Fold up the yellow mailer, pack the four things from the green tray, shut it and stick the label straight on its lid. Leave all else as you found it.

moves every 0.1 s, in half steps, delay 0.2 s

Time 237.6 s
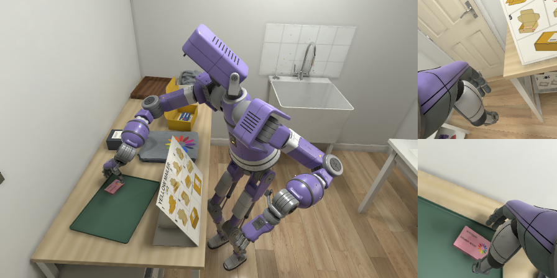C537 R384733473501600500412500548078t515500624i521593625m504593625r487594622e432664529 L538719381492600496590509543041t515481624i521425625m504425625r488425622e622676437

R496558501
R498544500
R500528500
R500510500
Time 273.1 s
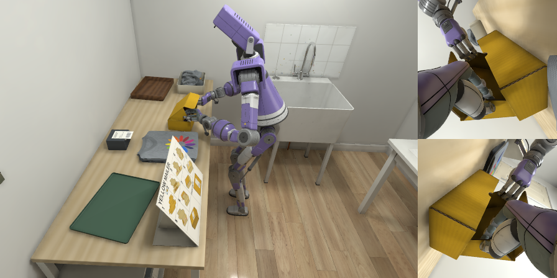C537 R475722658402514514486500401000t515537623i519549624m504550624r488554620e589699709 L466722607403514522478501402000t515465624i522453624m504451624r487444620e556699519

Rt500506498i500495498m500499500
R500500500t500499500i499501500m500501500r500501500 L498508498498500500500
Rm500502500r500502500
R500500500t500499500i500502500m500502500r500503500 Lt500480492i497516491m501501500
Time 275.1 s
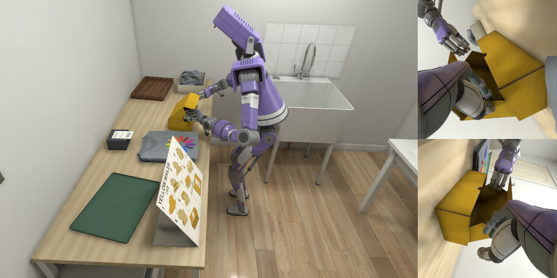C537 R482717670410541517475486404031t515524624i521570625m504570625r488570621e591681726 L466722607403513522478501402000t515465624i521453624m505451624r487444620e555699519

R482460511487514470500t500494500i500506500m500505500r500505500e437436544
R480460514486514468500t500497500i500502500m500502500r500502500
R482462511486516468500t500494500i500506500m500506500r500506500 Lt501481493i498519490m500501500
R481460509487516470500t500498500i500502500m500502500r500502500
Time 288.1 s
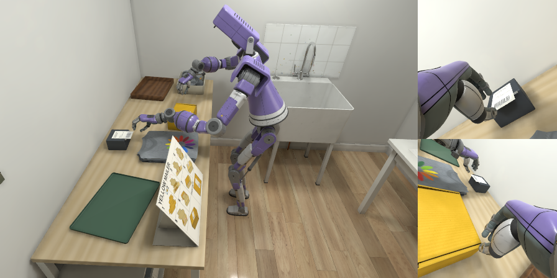C537 R459709667486598490420483442012t515533625i521560625m504560625r488561622e547674727 L398718565437577493577564502026t515473624i521432625m504433626r487432621e513693531

L502498502504506511500
L501500504503506508500e503498493
L500502502
hold
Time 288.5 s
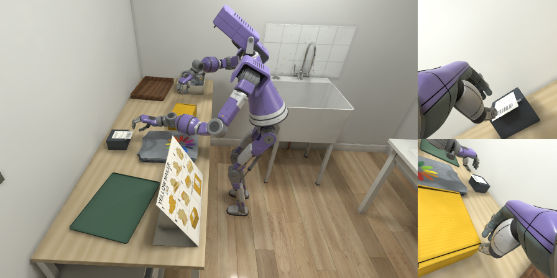C537 R459709667486598490420483442012t515533625i521560625m504560625r488561622e546675727 L398717565429570499570571500026t515473624i521432625m504433626r487432621e515693529

hold
hold
L492522499499500506500i500501500r500501500
L486546498500500512500t500499500m500501500
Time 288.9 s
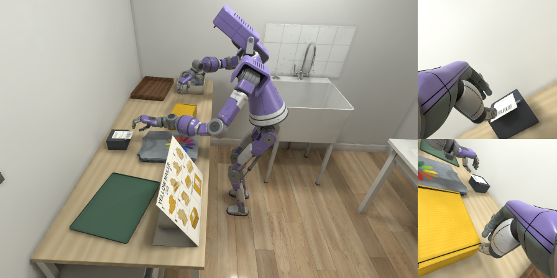C537 R459709667486598490420483442012t515533625i521560625m504560625r488561622e546675727 L398717565428569500569572500026t515473624i521432625m504433626r487432621e515693529

L482560501500498512500t500496499i500502499m500502499e504540568
L478552502500498510500t500499500i500502500m500502500r500501500e493526564
L470536503499500508500t500498500i500501500m500501500r500502500
L466524502t500495499i500503499m500502499r500504500
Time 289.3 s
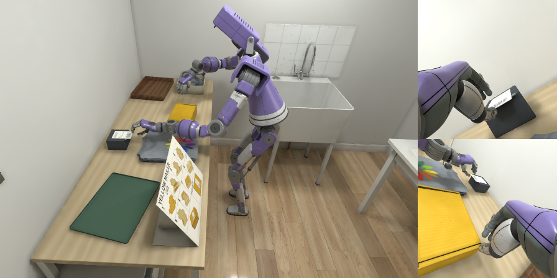C537 R459709667486598490420483442012t515533625i521560625m504560625r488561622e546674727 L393727565423563500563577500022t515471624i521434625m504434625r487433621e515699541

L465508500t500498501i500503501m500502500
L473506499500500502500t500499500i500501500m500501500r500505500
L484502501t500502501i500499501m500501501r500501500
L492500499t500496500i500504500m500505500r500504500
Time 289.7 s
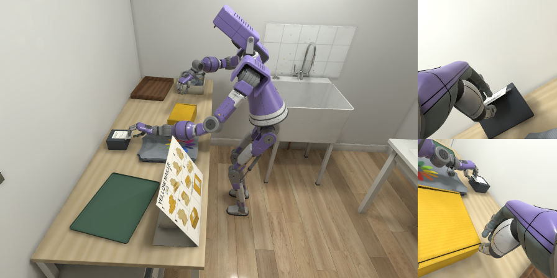C537 R459709667486598490420483442012t515533625i521560625m504560625r488561622e546675727 L387730565421562500562579500018t515469624i521437625m504436625r487437621e508696546

Lt500496500r500504500
L498500500t500495500i500506500m500506500
L498500500t500496500i500506500m500505500r500505500
L496500501t500496500i500506500m500505500r500504500
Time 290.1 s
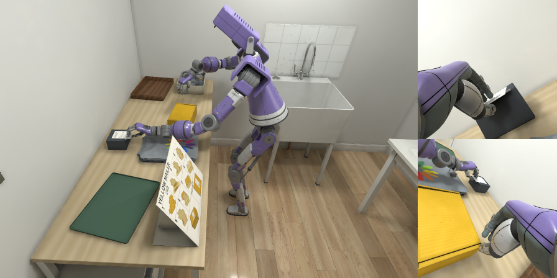C537 R459709667486598490420483442012t515533625i521560625m504560625r488561622e546675727 L386730565421561500561579500010t515466624i521441626m504441625r487442621e506695547

Lt500496500i500506500m500505500r500505500
Lt500495500i500503500m500501500r500505500
Lt500495499i500503499m500501499r500505500
Lt501491497i500504498m500502498
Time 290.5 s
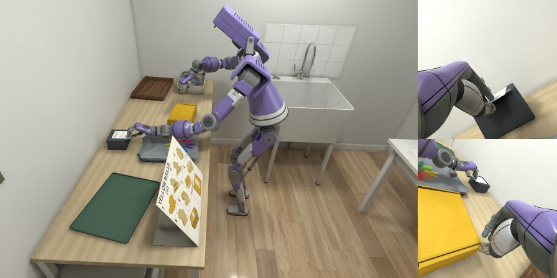C537 R459709667486598490420483442012t515533625i521560625m504560625r488561622e547675727 L386730565421561500561579500005t515465625i521446626m504445626r487447621e506695547

Lr500501500
Lt501489497i500506498m500504499r501502499
hold
Lt501489497i499507498
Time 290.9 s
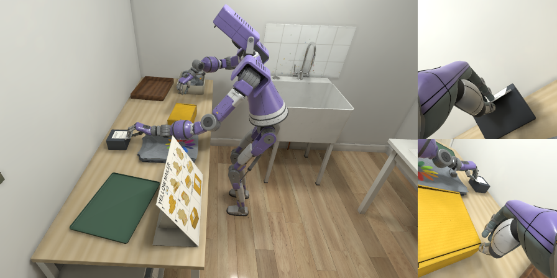C537 R459709667486598490420483442012t515533625i521560625m504560625r488561622e546675727 L386730565421561500561579500002t515463625i521446626m504446625r487449622e506695547

L498502498t501488496m500504499
L496484499500500502500t501487495i499508497
L492464499501500504500
L487448498501500506500t501490497m500504498r500502499
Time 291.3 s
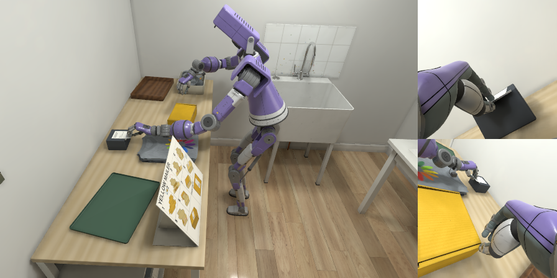C537 R459709667486598490420483442012t515533625i521560625m504560625r488561622e547675727 L385728565420561500561580500000t515461624i521448626m504447625r488449621e506695547

L494438499501500506500
L521444494499500506500
L555452490
L578460484501500504500
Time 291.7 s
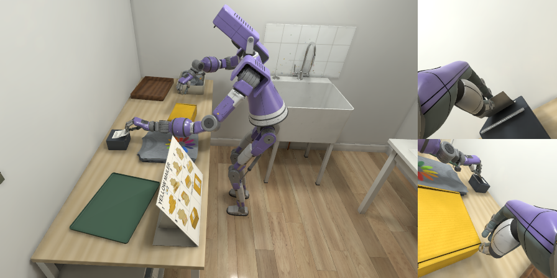C537 R459709667486598490420483442012t515533625i521560625m504560625r488561622e546675727 L385717565418557500557582500000t515459624i521448625m503448625r488451621e509696544

L591464484501500504500
L595470485
L595470487499500504500e573492428
L595468487
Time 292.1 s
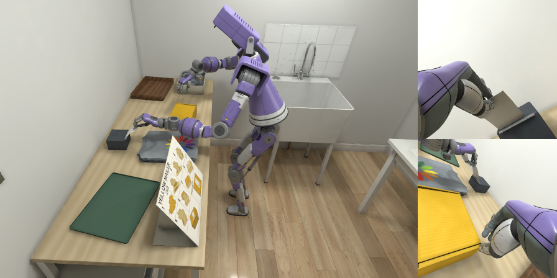C537 R459709667486598490420483442012t515533625i521560625m504560625r488561622e547675727 L403709562417556500556583500000t515459624i521448625m503448625r488451621e525700531

L595470485501500504500
L595470485
L589470486501500504500
L557480492e543482468
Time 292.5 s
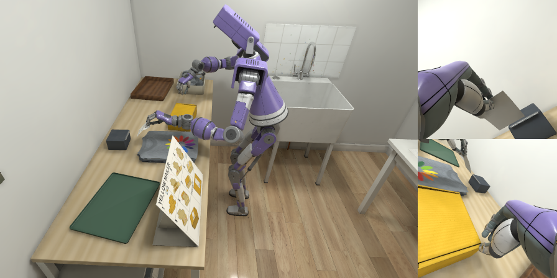C537 R459709667486598490420483442012t515533625i521560625m504560625r488561622e547675727 L422703559416554500554584500000t515459624i521448625m503448625r488451621e540697518

L522494496
hold
hold
hold
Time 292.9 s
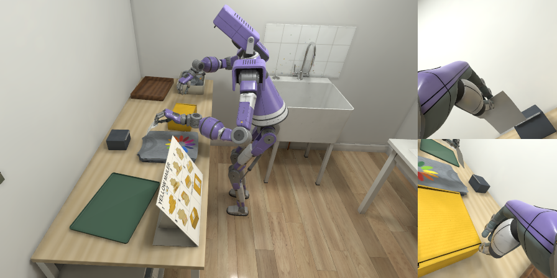C537 R459709667486598490420483442012t515533625i521560625m504560625r488561622e546675727 L430700558415553500553585500000t515459624i521448625m503448625r488451621e545694514

hold
L502500498
hold
hold
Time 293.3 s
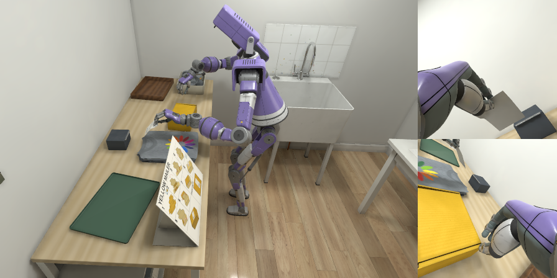C537 R459709667486598490420483442012t515533625i521560625m504560625r488561622e546675727 L430700558415553500553585500000t515459624i521448625m503448625r488451621e545694514

Lt500492497i499508497r500499500
hold
hold
R488504480498486502500 L517500538500502500500
R477508461496474503500 L534502577500504500500
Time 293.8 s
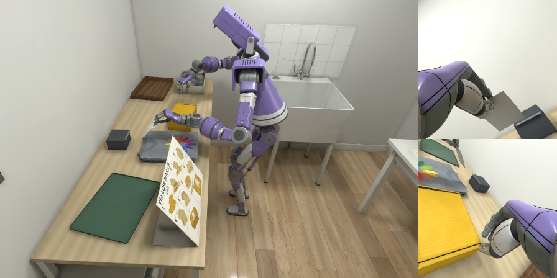C537 R459709667486598490420483442012t515533625i521560625m504560625r488561622e546675727 L430700558415553500553585500000t515459624i520448625m503448625r488450621e545694514

R471512452494470503500 L543502596500506500500e504530534
R471512452495470505500 L544500598500508500500e500528536
R471512450495470505500 L544500598500508500500e501532542
R471510452495470505500 L541500596500506500500e503534550
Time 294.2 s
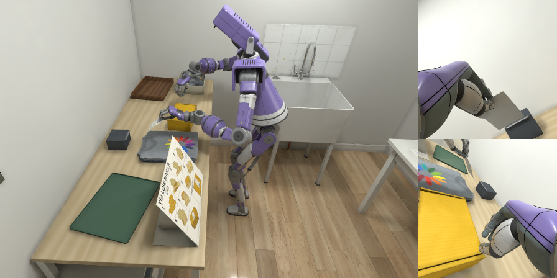C537 R455711659486598485431479430012t515533625i521560625m504560625r488561622e539678721 L437700573415553503553585498000t515459624i520449625m503448625r488450621e546700521

R472510454496470503500 L541502594500506500500
R472510456496474503500 L541500594500508500500
R483508471496484503500 L543502596500508498500
L544500598500508500500e505530562
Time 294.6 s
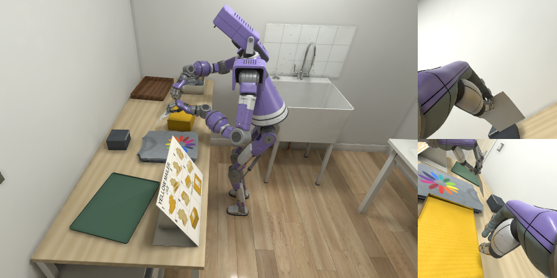C537 R449713649488597479449476418012t515533625i521560625m504560625r488561622e529680713 L445701593415553506553585496000t515459624i520449625m503448625r488450621e547707532

L544500598500506500500e503526562
R500500502500500500500 L543502594500506500500
L541504594502508500500
L541512594
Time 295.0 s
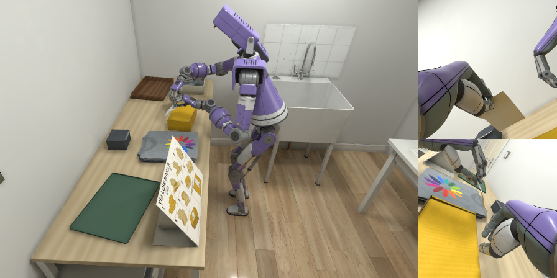C537 R447714647487597477453474416012t515533625i521560625m504560625r488561622e528680712 L454701613416553510553585493000t515459624i520449625m503448625r488450621e548713546

L541526592500504498500e514514567
L537536581
L521528549500502500500
L507512519
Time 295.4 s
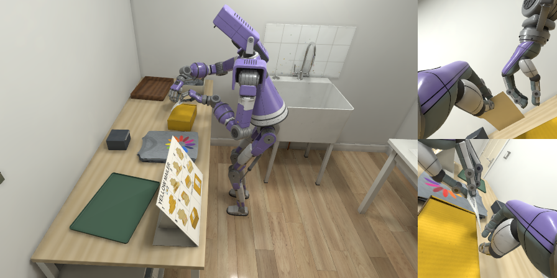C537 R447714647488597477453474416012t515533625i521560625m504560625r488561622e528680711 L463704632417554513553584492000t515459624i520449625m503448625r488450621e552716560

L500502502
hold
R502500498 L502504500
R502506487 L504518499
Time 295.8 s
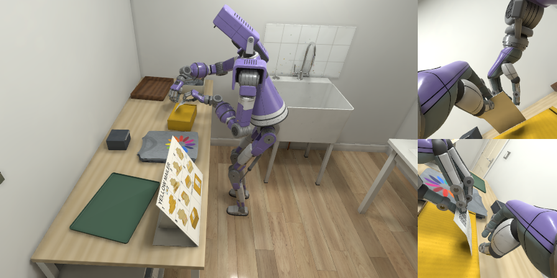C537 R447714647488597477453474416012t515533625i521560625m504560625r488561622e528680711 L465707637416553513553585492000t515459624i520449625m503448625r488450621e552716562

R502512475 L508534499
R500514467 L514540498500500498500
R500514465 L520540497499500496500t500493498m501504498
R502514467 L522538496499498496500
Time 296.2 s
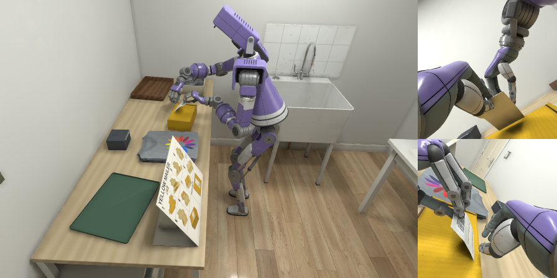C537 R448716643488597477453474416012t515533625i521560625m504560625r488561622e527682710 L466711637417554513553584491000t515459624i520449625m503448625r488450621e554716560

R503516469 L522542496499498496500
R500508480 L518542499499500496500
R499506494 L514540498499500496500
R500522500 L508526499499500496500
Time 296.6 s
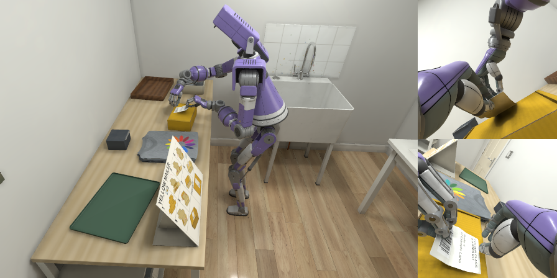C537 R448718637488597477453474416012t515533625i521560625m504560625r488561622e526683707 L470720636418556512555583492000t515460624i520449625m504448625r488450621e557716559

R500540500500498500500
R502542500
R500530500
R500516500
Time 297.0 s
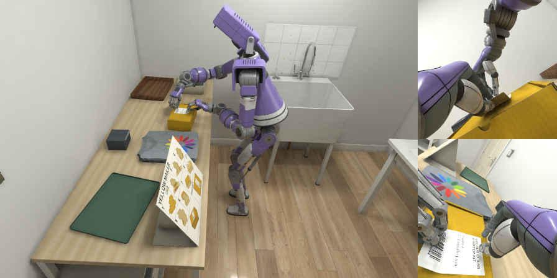C537 R448724636488597477454474415012t515533625i521560625m504560625r488561622e527686705 L472724636419558512557582491000t515460624i520449625m504448625r488450621e558716559

hold
Rt499498500
Rt499497500
Rt499497501
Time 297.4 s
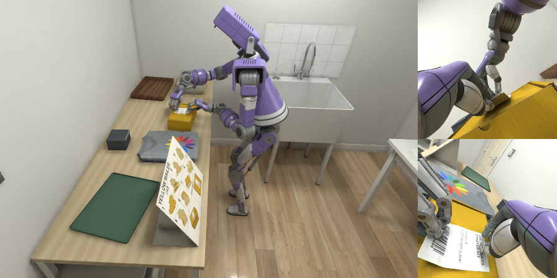C537 R448725637488597477454474415010t516535624i521560625m504560625r488561622e527686705 L472724636419558512557582491000t515460624i520449625m504448625r488450621e558716559

Rt499496501
hold
L496498501
Rt499496501
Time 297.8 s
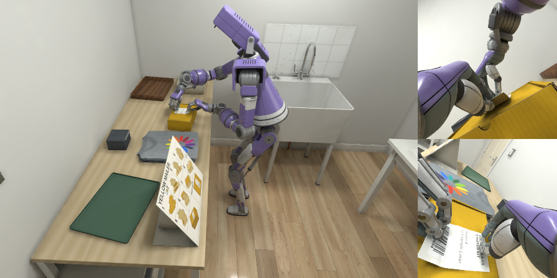C537 R448725637488597477454474415010t515535624i521560625m504560625r488561622e527686705 L472724636419558512557582491000t515460624i520449625m504448625r488450621e558716559

R500512500t499495502
hold
hold
Lt500496499i500503499m500501500
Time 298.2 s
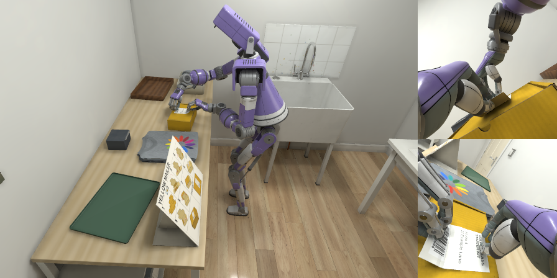C537 R448725637488597477454474415010t515535624i521560625m504560625r488561622e527686705 L472724636419558512557582491000t515460624i520449625m504448625r488450621e557716559

Rt499494501 L500500500t500499500i500501500m500501500
Lt500501500i500499500m500499500r500499500
L500500500t500502500i500498500m500498500r500498500
Rt498493502 Lt500502500i500497500m500497500r500497500
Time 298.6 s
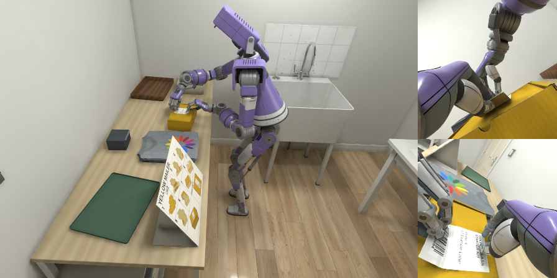C537 R448725637488597477454474415010t515535624i521560625m504560625r488561622e527686705 L472724636419558512557582491000t515461624i520448626m504448625r488450621e558716559

Lt500502500r500497500
Lt500502500
hold
Rt498493501 Lt500505500i500495500m500496500r500495500
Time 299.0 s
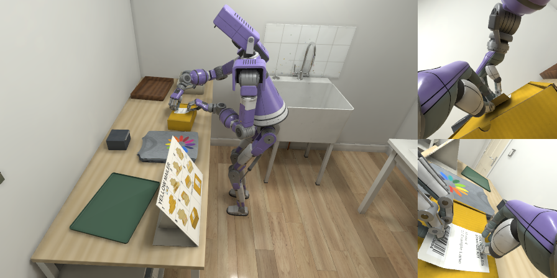C537 R448725636488596477454474415011t515535624i521560625m504560625r488561622e527686705 L472724636419558512557582491003t515463624i520446626m504445625r488447621e558716559

Rt498492501 L500500500t501505500r500494501
Lt501505500m500496500
Lr500497501
Lt500505500i501497500m500496500r500496500
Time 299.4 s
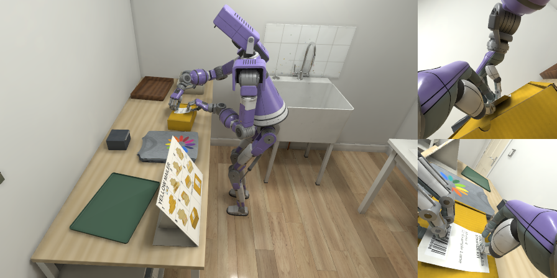C537 R448725636488597477454474415011t515534624i521560625m504560625r488561622e527686705 L472724636419558512557582491011t515467624i520441626m504442625r488442621e558716559

Rt498492502 L502498500t500505500
hold
Lt500499500i500499500
Lt500499500i500497500m500497500r500497500
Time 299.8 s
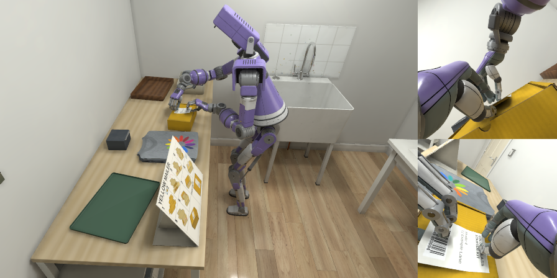C537 R448725636488596477454474415011t515534624i521560625m504560625r488561622e527686705 L472723636419558512557582491019t515472624i521438626m504438625r488438621e558716559

hold
L504500499t500501500i500496500m500497500r500496500
Rt498491501 L514496498r500498500
L524496496t500502500i500498500m500498500r500498500
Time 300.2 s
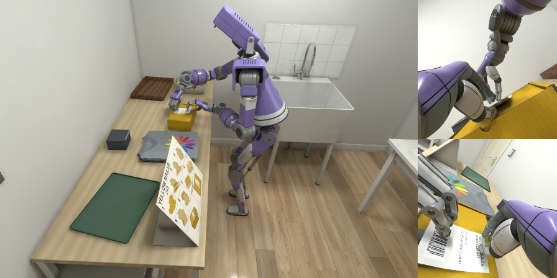C537 R448725636488596477454474415011t515534624i521560625m504560625r488561622e527686705 L472723636419558512557582491022t515472624i521436626m504435625r488435621e558716559

L528498495
Rt498491502 L522498498
L510500500
hold
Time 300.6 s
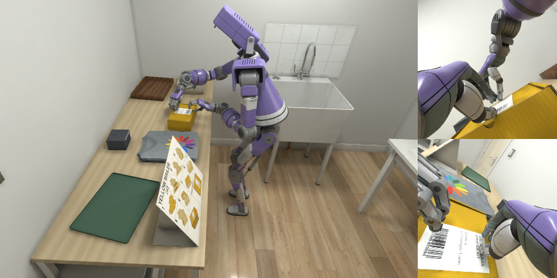C537 R448725636488596477454474415012t515533624i521560625m504560625r488561622e527686705 L477723635419558512557582491025t515473624i521433626m504433625r488432621e562715557

hold
hold
hold
L505498473e500494467
L510494441500502500500t500502500i500498500m500498500r500498500
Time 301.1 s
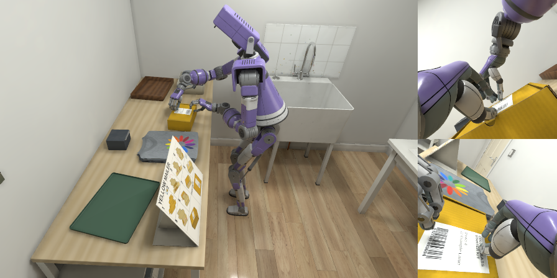C537 R448725636488596477454474415012t515533624i521560625m504560625r488561622e527686705 L478723635419558512557582491026t515474624i521433626m504433625r488432621e562715557

L506492408500510500500
R502512502 L494492395500518500500t500502500i500497500m500498500r500498500
R500500502 L469490396499524496500t500503500i500497500m500497500r500497500
R504490501 L449490407496528490500e447432373
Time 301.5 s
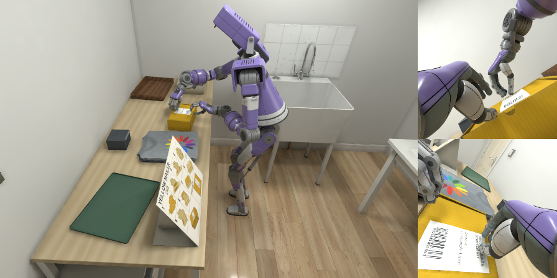C537 R448725636488596477454474415012t515534624i521560625m504560625r488561622e527686705 L479721619420558518556582487029t515475624i521431626m504431625r488430621e562710537

R520482498e510492521 L438488413496528489500t500504500i500497500m500497500r500497500e434418382
R540482495t500501500 L438486415496528489500r500498500e437406393
R552494493t502506499 L437484420494526487500t500504500i500496500m500497500r500496500e440402411
R552512493500500500500t502507499 L437488430491524483500t500502500i500498500r500498500e441406431
